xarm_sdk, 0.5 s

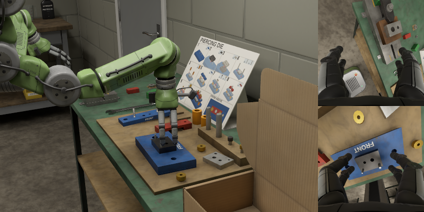R 501 -216 91, 1 -1 -100, -39 -92 0, 90, tips 18 -52 147, 18 53 147, -18 54 147, -18 -52 146. L 286 522 166, 44 21 -87, 86 -38 34, 126, tips 18 74 147, 18 -74 147, -18 -74 147, -18 74 147. Base. Camera 14 -1324 616, 36 87 -34, 92 -40 -4
right.set_servo_cartesian([501.0, -215.7, 91.3, 179.9, -0.9, -22.9])
right.set_gripper_position(606)
right.move_thumb(18.4, -52.4, 146.6)
right.move_index(18.4, 53.5, 147.0)
right.move_middle(-18.4, 53.5, 146.9)
right.move_ring(-18.4, -52.2, 146.5)
left.set_servo_cartesian([286.4, 521.6, 166.0, 158.4, -20.6, 73.9])
left.set_gripper_position(850)
left.move_thumb(18.4, 74.0, 146.6)
left.move_index(18.4, -74.1, 146.5)
left.move_middle(-18.4, -74.1, 146.5)
left.move_ring(-18.4, 74.1, 146.5)
base.move(0.0, 0.0, 0.0)

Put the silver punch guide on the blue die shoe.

right.set_servo_cartesian([533.0, -248.4, 103.0, 180.3, -0.3, -65.2])
right.move_thumb(18.4, -52.6, 146.5)
right.move_index(18.4, 52.9, 147.0)
right.move_middle(-18.4, 53.0, 146.9)
right.move_ring(-18.4, -52.7, 146.4)
left.set_servo_cartesian([286.7, 521.3, 166.1, 158.4, -20.6, 73.8])
base.move(0.1, 0.0, 0.0)
